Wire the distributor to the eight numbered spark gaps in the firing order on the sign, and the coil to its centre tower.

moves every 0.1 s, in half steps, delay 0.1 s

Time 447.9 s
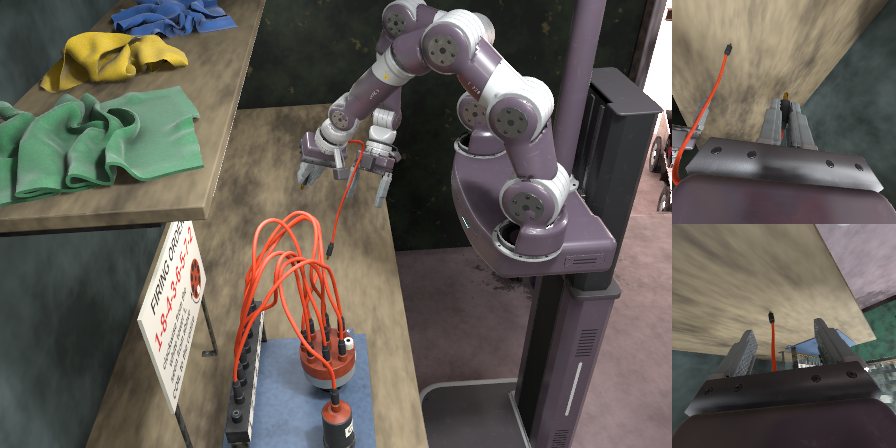C536 R501725578469582452584500446080e530610598 L467682539454584529412460475014e541590495

R477518489498478513500
R469524487497472514500
R464528487497470516500
R461530488497468519500
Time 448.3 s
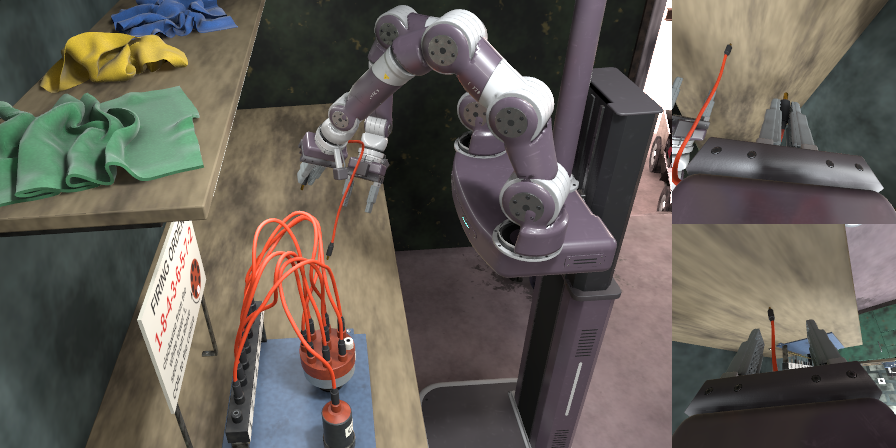C536 R495730576470578445592507461060e526616600 L467682539454584528412460475014e541590495

R461530485497466521500
R461530485497468519500
R461532485497468519500
R459532484496466518500
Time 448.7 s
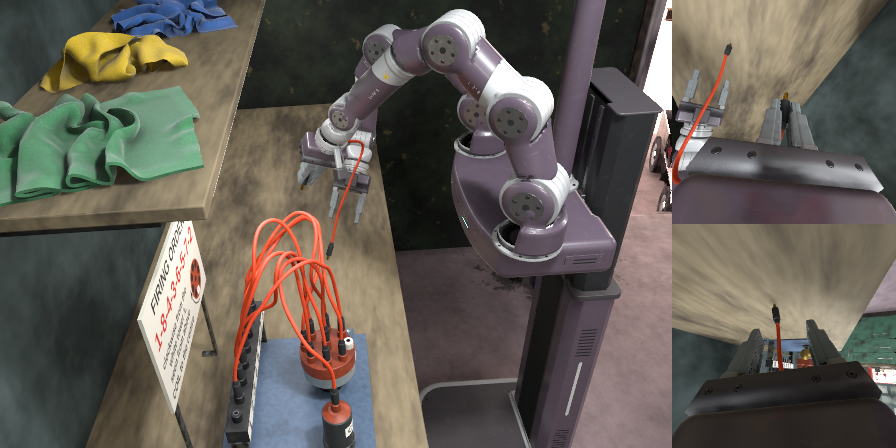C536 R486737573475573437597519484060e518627601 L467682539454584529412460475014e541590495

R460530487497468516500
R461528488497470516500
R470524489498476513500
R481516493500484509500
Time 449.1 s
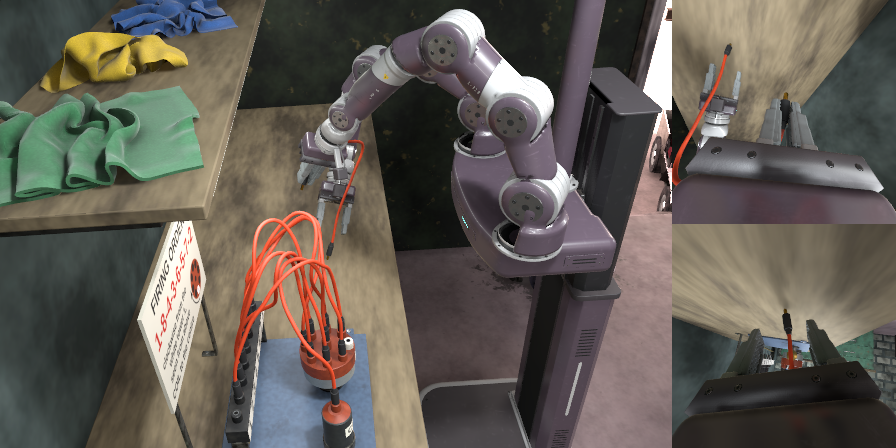C536 R478744571483568429595530506060e512639600 L467682539454584528412460475014e541590495

R491506496499492506500
hold
hold
hold
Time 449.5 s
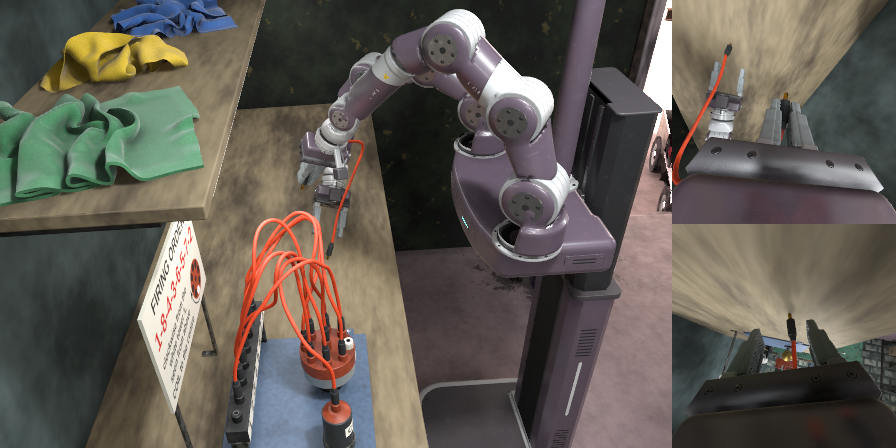C536 R476746570485567428594533511060e510643600 L467682539454584529412460475014e541590495

R502504487502506501474
R503508479502510501500
R504512473502514501500 L504498497
R504514469504516502500
